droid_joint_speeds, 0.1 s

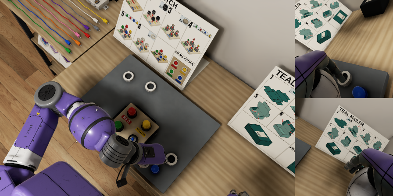R joints 144 52 -72 112 -97 98 -122, 500 -181 269, 0 0 -100, 100 0 0, 96, tips 15 -12 123, 21 106 124, 4 106 125, -13 107 122. L joints 117 42 -73 128 64 -81 55, 467 40 92, 0 0 -100, -87 49 1, 29, tips 15 -16 124, 15 -77 125, 6 -43 74, -10 -40 66. Torso joints 328. Base. Camera 350 -79 987, 26 33 -91, 77 -63 0

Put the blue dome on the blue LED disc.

[0.00, 0.01, 0.00, 0.00, 0.00, -0.01, -0.01, 0.00, 0.000, 0.000, 0.000, 0.000, 0.000, 0.000, 0.000, 0.000, 0.000, 0.000, 0.000, 0.000, -0.06, -0.11, -0.06, -0.06, -0.13, 0.01, 0.05, 0.70, 0.000, 0.000, 0.000, 0.000, 0.000, 0.000, 0.000, 0.000, 0.000, 0.000, 0.000, 0.000, -0.001, 0.000, 0.000, 0.00]
